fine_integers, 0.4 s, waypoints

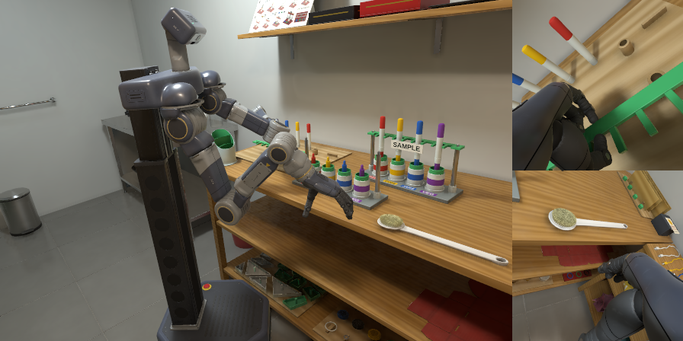R 481 -320 131, 0 0 -100, 100 0 0, 96, tips 15 -12 123, 21 106 124, 4 106 125, -13 107 122, -28 104 102. L 338 516 70, 0 0 -100, -72 -70 0, 8, tips 18 -31 106, 18 -62 108, 7 -45 62, -10 -43 56, -22 -42 50. Base. Camera 383 -1173 602, -10 93 -36, 99 7 -9
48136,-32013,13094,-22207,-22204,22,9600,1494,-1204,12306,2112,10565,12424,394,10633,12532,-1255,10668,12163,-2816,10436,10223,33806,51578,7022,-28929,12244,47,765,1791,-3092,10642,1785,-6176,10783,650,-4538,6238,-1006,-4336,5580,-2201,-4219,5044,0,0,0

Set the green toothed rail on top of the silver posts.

48140,-32081,13043,-22200,-22198,23,9600,1492,-1200,12307,2112,10562,12425,393,10631,12533,-1256,10666,12164,-2816,10434,10224,44378,42817,12600,-28939,12252,56,0,1770,-3546,10431,1894,-5470,10460,653,-4541,6230,-1018,-4357,5567,-2164,-4221,5034,-15,16,-2
